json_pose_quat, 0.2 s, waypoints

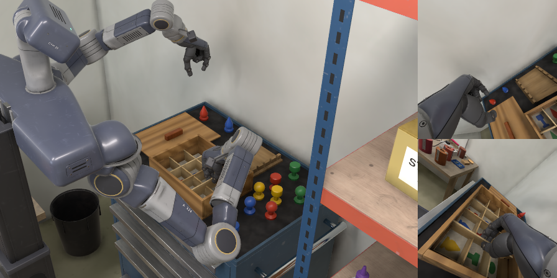R 455 -117 60, 2 6 -100, 2 100 6, 0, tips 15 39 124, 24 52 125, 6 53 125, -10 43 56, -22 41 51. L 580 106 297, 0 0 -100, -100 0 0, 24, tips 15 -20 124, 15 -74 125, 6 -43 74, -10 -40 66, -22 -39 60. Base. Camera -350 -1043 1090, 53 62 -58, 76 -65 0
{"right": {"position": [0.455, -0.117, 0.060], "rotation": [0.009, 0.012, 0.999, 0.029], "gripper": 0.000, "thumb": [0.015, 0.039, 0.124], "index": [0.024, 0.052, 0.125], "middle": [0.006, 0.053, 0.125], "ring": [-0.010, 0.043, 0.056], "little": [-0.022, 0.041, 0.051]}, "left": {"position": [0.580, 0.106, 0.297], "rotation": [0.000, 0.707, -0.707, -0.001], "gripper": 0.024, "thumb": [0.015, -0.020, 0.124], "index": [0.015, -0.074, 0.125], "middle": [0.006, -0.043, 0.074], "ring": [-0.010, -0.040, 0.066], "little": [-0.022, -0.039, 0.060]}, "base": [0.000, 0.000, 0.000]}

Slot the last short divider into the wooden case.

{"right": {"position": [0.456, -0.117, 0.059], "rotation": [0.007, 0.015, 1.000, 0.026], "thumb": [0.017, 0.052, 0.119], "index": [0.022, 0.046, 0.123], "middle": [0.005, 0.045, 0.121], "ring": [-0.010, 0.043, 0.055], "little": [-0.021, 0.041, 0.052]}, "left": {"position": [0.579, 0.106, 0.297], "thumb": [0.015, -0.019, 0.125], "middle": [0.006, -0.044, 0.073], "little": [-0.021, -0.039, 0.060]}}
